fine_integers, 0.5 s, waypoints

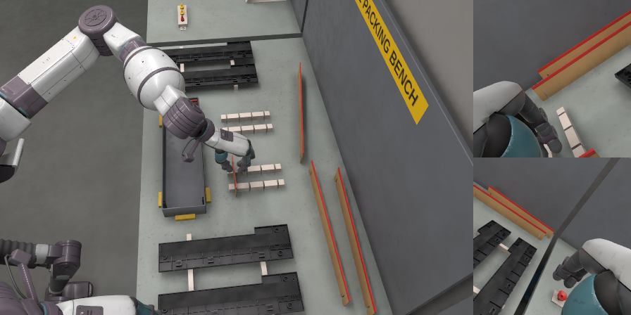R 559 -332 301, 0 0 -100, 100 0 0, 119, tips 21 -14 152, 30 130 154, 6 130 155. L 815 130 97, 6 0 -100, -100 0 -6, 12, tips 21 -42 154, 30 -74 155, 6 -74 154. Base. Camera 749 -494 1048, 6 57 -82, 99 -11 0
55915,-33183,30064,22219,22209,-2,11900,2130,-1359,15191,2994,12958,15360,575,13025,15452,81461,13020,9704,-21895,21904,-668,1179,2090,-4190,15353,3020,-7391,15488,610,-7427,15407,0,0,0

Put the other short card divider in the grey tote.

55909,-33155,30080,22223,22206,-8,11900,2125,-1353,15192,2996,12954,15362,572,13023,15453,81273,13079,6283,-21892,21906,-668,19,2098,-5034,15361,3021,-6440,15507,610,-6718,15500,-10,52,-9
